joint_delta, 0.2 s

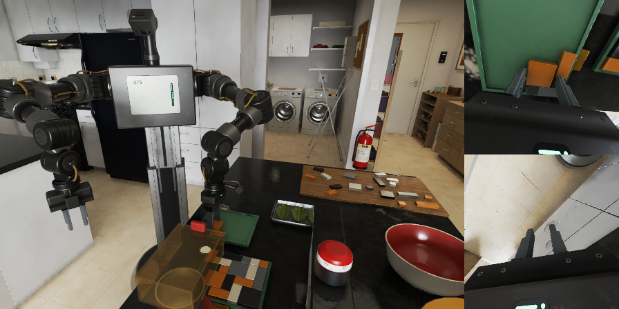R joints 93 23 -111 79 -71 6 120, 589 -225 1012, 0 0 -100, -45 90 0, 30. L joints 83 25 -109 85 -63 -8 31, 567 199 941, 9 -5 -99, 87 -48 11, 56. Torso joints 881. Base. Camera 1329 118 1496, -92 18 -36, 19 98 0

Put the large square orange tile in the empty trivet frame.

R500500500499500501500500 L500495501492499503497500 B500500500
